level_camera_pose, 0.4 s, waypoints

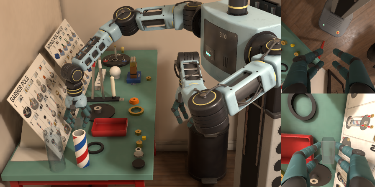R -292 853 1387, 0 100 0, -100 0 -2, 28, tips 19 -22 131, 19 23 131, -19 22 131, -19 -22 131. L 128 748 1205, 0 100 0, 75 0 -66, 22, tips 19 19 131, 19 -20 131, -19 -19 131, -19 19 131. Base. Camera 906, -2 47 88, 100 5 0
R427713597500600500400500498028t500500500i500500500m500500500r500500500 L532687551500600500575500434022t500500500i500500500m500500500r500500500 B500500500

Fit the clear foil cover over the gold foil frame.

R429712599500600500400500498013t500508498i500487496m500488497r500511497 L532687551500600500575500434023t500501500r500499500
